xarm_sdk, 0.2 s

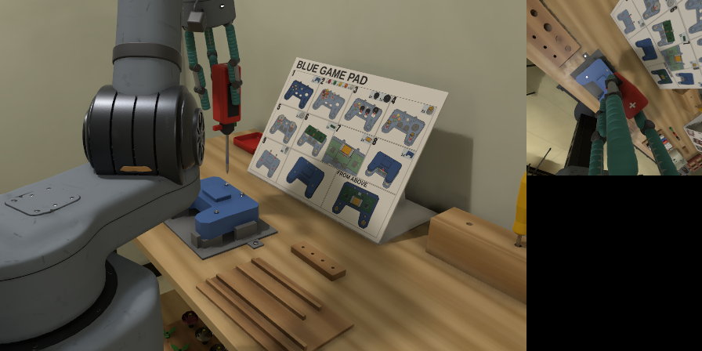R 575 208 248, 15 -2 -99, 95 -26 16, 49. Base. Camera -113 -379 486, 75 53 -41, 58 -82 0
arm.set_servo_cartesian([575.4, 208.1, 247.6, 171.1, -1.1, 74.6])
arm.set_gripper_position(327)
base.move(0.0, 0.0, 0.0)

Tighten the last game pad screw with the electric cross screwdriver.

arm.set_servo_cartesian([564.4, 177.2, 249.5, 170.6, -0.7, 73.1])
arm.set_gripper_position(64)
